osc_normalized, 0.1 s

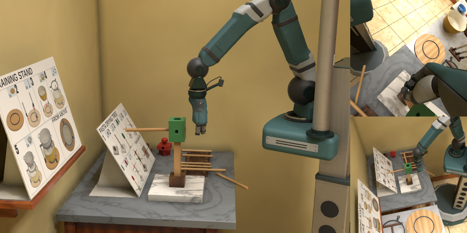R 359 229 253, 31 -51 -80, -41 69 -60, 0, tips 15 42 124, 22 52 125, 4 49 125. Base. Camera -488 1693 754, 53 -81 -26, -84 -55 0

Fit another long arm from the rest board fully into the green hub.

[0.000, 0.000, 0.000, 0.000, 0.000, 0.000, 1.00, 0.000, 0.000, 0.000, 0.000, 0.000, 0.000, 0.000, 0.000, 0.000, -0.141, 0.000, 0.003]
